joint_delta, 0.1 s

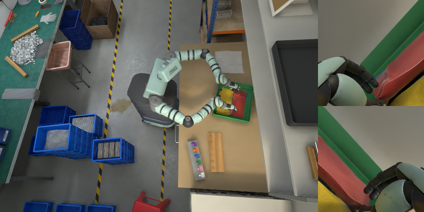R joints 111 48 -86 83 62 -69 99, 752 -86 48, 34 0 -94, 94 0 34, 21, tips 13 23 105, 17 56 105, 3 56 105. L joints 100 47 -68 84 58 -77 91, 753 99 48, 34 0 -94, -94 -1 -34, 22, tips 13 -22 104, 18 -56 105, 3 -57 105. Torso joints 95. Base. Camera 503 -727 1592, -22 32 -92, 95 28 -13

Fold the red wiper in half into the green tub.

R505504503505508493498507t500496500i500503500m500504500 L504503503505508492500507t500503500i500496500m500496500 B500500500
